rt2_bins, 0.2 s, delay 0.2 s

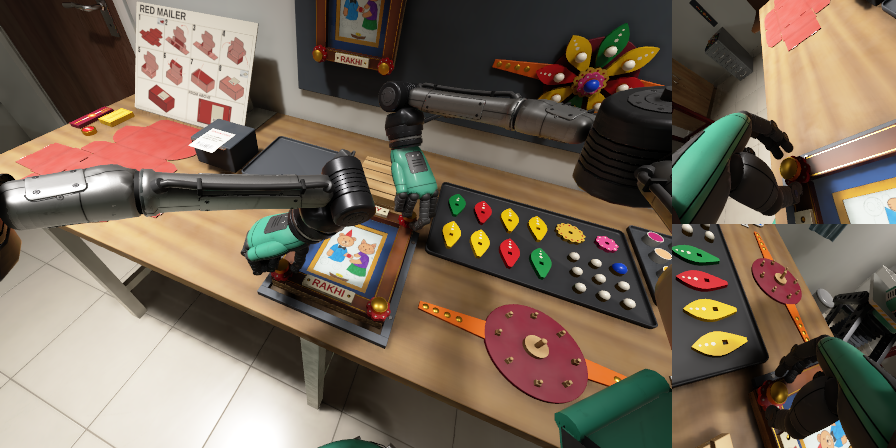R 484 -328 62, 0 0 -100, -100 0 0, 35, tips 15 22 124, 24 72 125, 7 72 125, -10 40 66, -21 39 59. L 440 -50 61, 0 0 -100, -50 -87 0, 36, tips 15 -21 124, 24 -72 126, 7 -72 125, -10 -40 66, -22 -39 59. Base. Head -19 39. Camera 145 -28 473, 63 -26 -73, -33 -94 5

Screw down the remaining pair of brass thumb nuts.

0 128 127 127 129 128 124 187 128 129 128 128 127 128 128 126 128 128 128 128 128 128 128 128 129 128 128 128 124 188 128 126 128 128 130 128 128 129 128 128 128 128 128 128 128 128 128 128 128 128
